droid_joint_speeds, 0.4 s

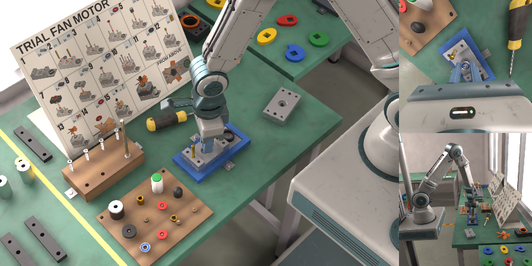R joints -18 37 18 124 -29 22 0, 401 228 55, 0 1 -100, 86 -51 0, 21. Torso joints 556. Base. Camera -168 802 1117, 45 -43 -78, -69 -72 0

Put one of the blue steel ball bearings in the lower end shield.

[-0.04, 0.06, -0.05, -0.01, -0.03, -0.06, 0.03, 1.00, 0.000, 0.000, 0.000, 0.000]
